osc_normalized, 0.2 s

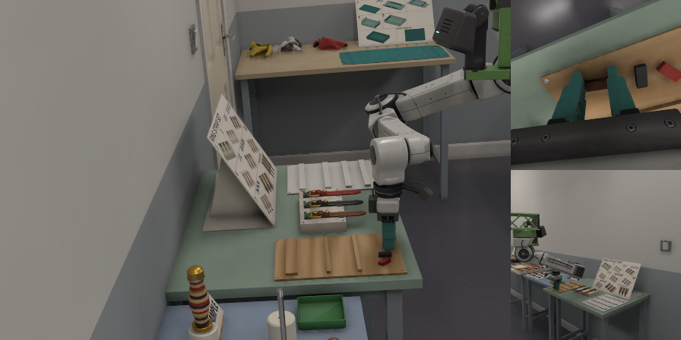R 630 255 15, 0 0 -100, -4 100 0, 30. Base. Camera 489 1775 805, 27 -89 -36, -96 -26 -9

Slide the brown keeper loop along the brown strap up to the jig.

[0.000, 0.000, 0.000, 0.000, 0.000, 0.000, 0.50, 0.000, 0.000, 0.000]
